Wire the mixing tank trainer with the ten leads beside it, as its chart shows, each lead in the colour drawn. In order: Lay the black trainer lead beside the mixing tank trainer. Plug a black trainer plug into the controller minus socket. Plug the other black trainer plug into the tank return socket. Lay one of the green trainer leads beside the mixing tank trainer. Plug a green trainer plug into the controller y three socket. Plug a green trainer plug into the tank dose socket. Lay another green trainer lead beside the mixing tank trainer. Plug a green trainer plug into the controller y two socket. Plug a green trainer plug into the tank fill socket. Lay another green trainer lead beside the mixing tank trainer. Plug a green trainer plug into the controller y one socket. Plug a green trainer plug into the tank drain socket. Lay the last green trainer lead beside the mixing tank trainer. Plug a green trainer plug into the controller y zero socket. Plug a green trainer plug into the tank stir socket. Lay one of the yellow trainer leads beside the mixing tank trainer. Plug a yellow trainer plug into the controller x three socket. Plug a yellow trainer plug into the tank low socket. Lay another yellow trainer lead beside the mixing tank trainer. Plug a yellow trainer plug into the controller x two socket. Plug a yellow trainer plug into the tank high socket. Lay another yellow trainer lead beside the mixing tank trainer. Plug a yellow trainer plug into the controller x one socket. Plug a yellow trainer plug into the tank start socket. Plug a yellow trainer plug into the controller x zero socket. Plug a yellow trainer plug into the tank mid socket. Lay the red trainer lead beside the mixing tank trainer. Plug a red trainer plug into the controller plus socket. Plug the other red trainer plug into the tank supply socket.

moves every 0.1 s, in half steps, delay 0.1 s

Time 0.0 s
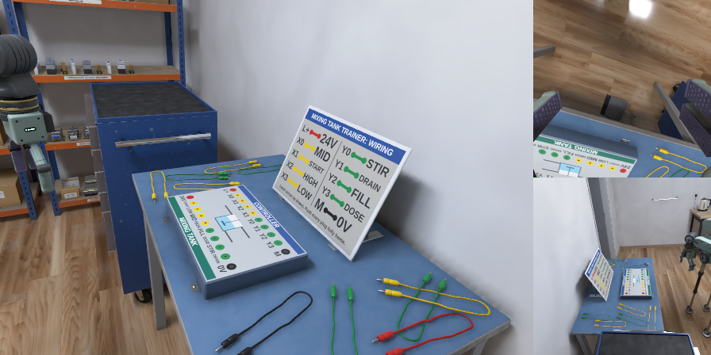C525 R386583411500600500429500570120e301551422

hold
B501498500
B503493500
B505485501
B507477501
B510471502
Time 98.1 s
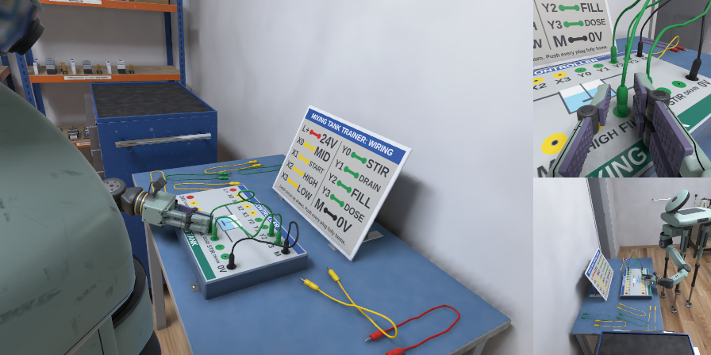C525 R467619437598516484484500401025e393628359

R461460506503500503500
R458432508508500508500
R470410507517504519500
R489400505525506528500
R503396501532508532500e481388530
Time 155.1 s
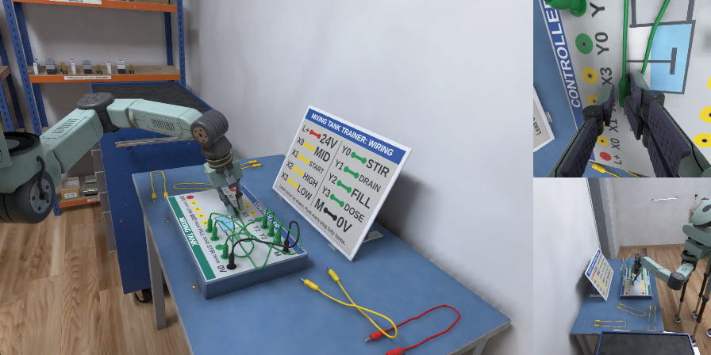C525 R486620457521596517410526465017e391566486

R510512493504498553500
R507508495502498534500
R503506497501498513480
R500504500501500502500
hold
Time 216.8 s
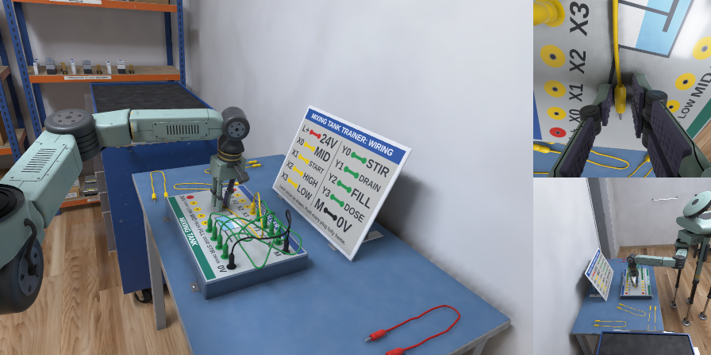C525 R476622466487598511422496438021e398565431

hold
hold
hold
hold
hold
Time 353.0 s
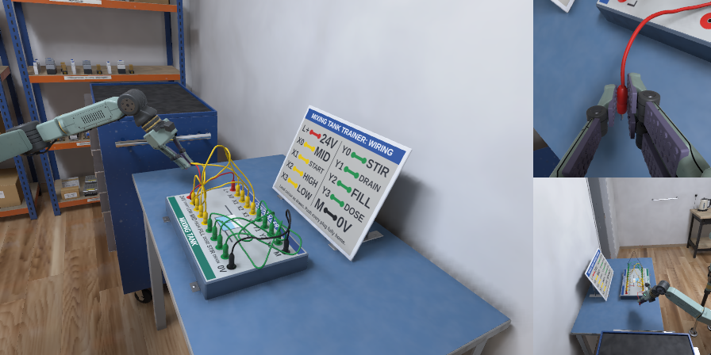C525 R441612512563577499453538421011e316601510

R495490434458482453500
R496492436456486454500
R500494435454490455500
R503498433455494457500
R518506427465496465500
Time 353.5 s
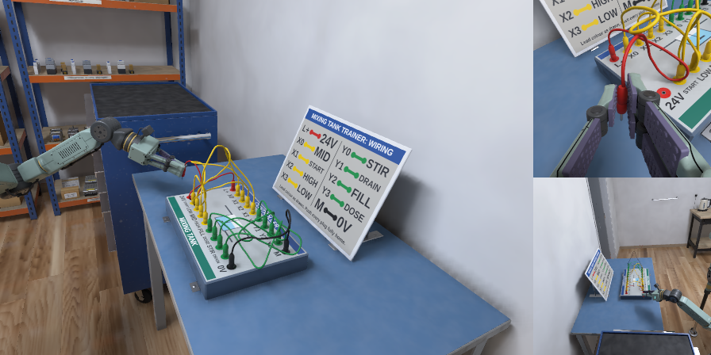C525 R439610493592537488481516403011e305634494

R529516426477498477500
R534522448486500489500
R527522477
R515516495500502500500
hold
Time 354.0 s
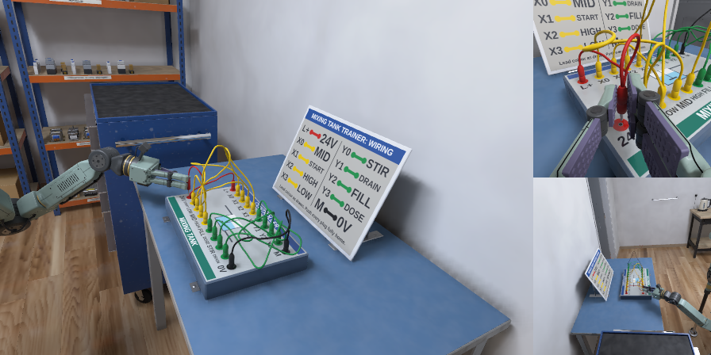C525 R445613479598515485485500401011e310652478

R500500500
hold
hold
R499502503
R499506503
R499508503497500499500
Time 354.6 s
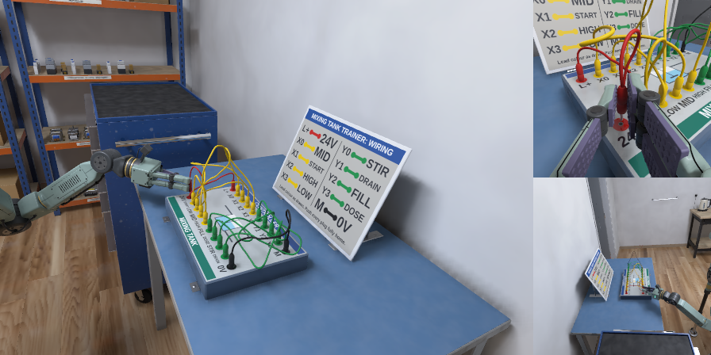C525 R446614479598515485484500401011e311652478

R500510500
R500512500500500500500
R500514500
R500510500
hold
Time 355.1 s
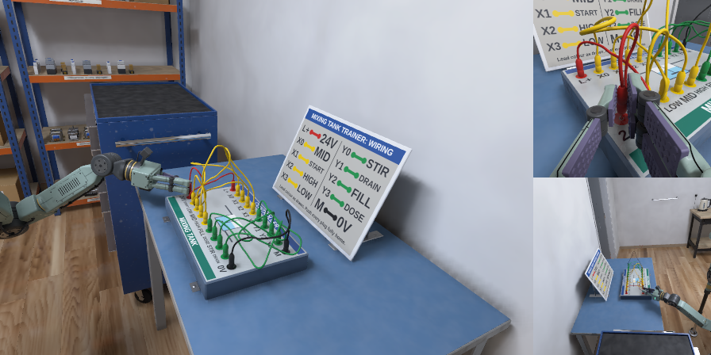C525 R446617479598514485484500401011e310654476

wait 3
R502516499500500504500
R504526498501500506500
R504532498501500506500
R504532498
R504528498501502506500
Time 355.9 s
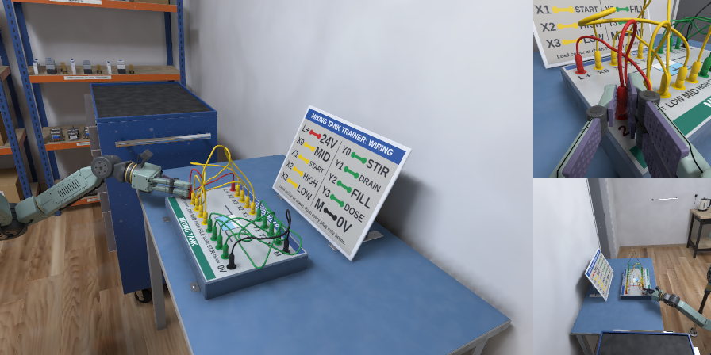C525 R446619479598515485485500401011e309655475

R504524498
hold
hold
R502512499500502504500
R502500499499502503500
R502498499
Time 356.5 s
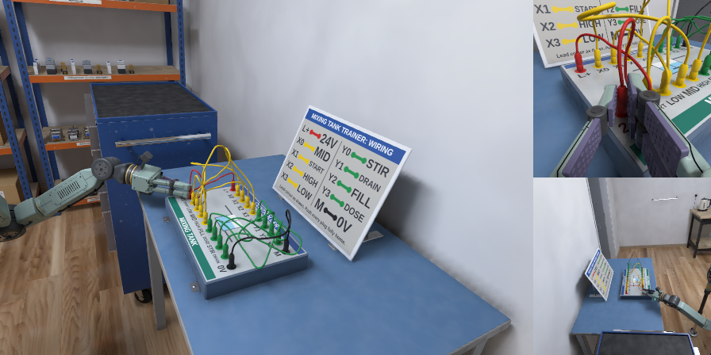C525 R446620479598514485485500401011e309655474

R502498499500500500514
hold
hold
hold
hold
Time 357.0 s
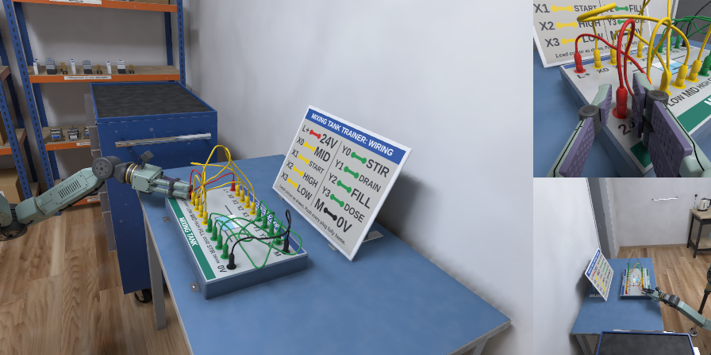C525 R447619479598515484484499401025e309655475

hold
R496500502
R486496502
R467492506
R441484515501502502500e456494493
R416472524502508504525e440484498
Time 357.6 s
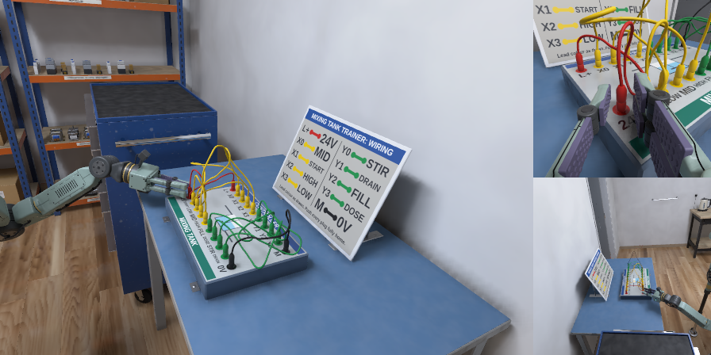C525 R443618480598515485484499401025e307655474

R399460533502514504500
R391452539502518505500
R397452539502520505500
R410456533501520506500
R434466525500514504500
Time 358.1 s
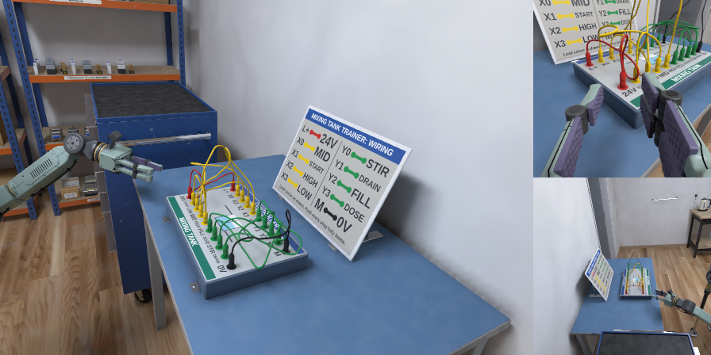C525 R418609488595519474474500404046e290647474

R459478516
R482490508
hold
hold
hold
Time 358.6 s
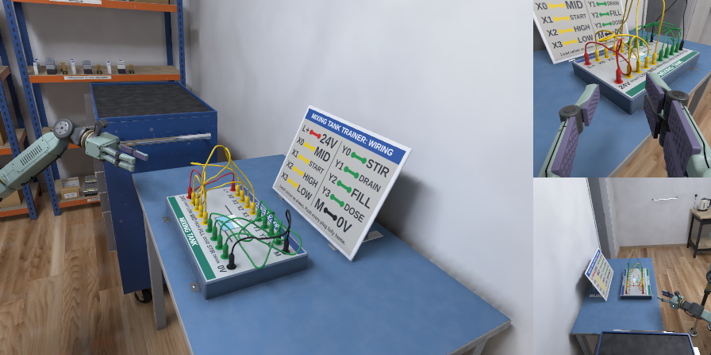C525 R407603491593521468468500405050e286643476

hold
hold
hold
hold
hold
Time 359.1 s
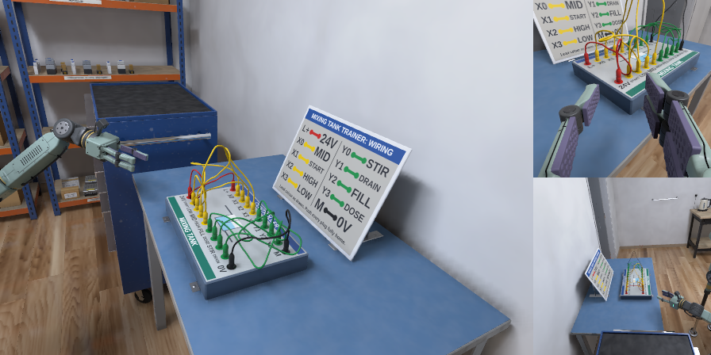C525 R408603491593521468468500405050e286643476

hold
hold
hold
hold
hold
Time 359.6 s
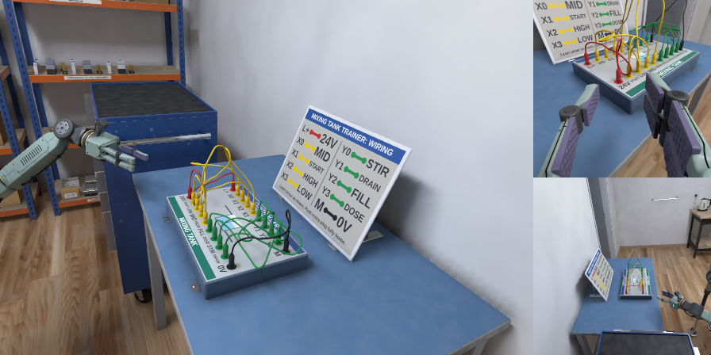C525 R408603491593521468468500405050e286643476

done
